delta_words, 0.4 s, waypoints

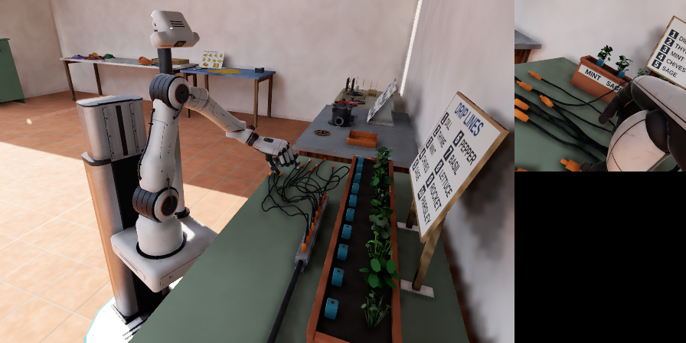R 152 570 1246, 44 90 1, 85 -41 -32, 48, tips 21 19 176, 22 113 178, 9 62 105, -14 57 94, -30 56 84. Base. Camera 1420, 1 43 90, 100 -3 0

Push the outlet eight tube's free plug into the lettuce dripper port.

R right 8 down 11 away 11 tipaway 0 open 1t500500500i500500500m500500500r500500500l500500499 B500500500
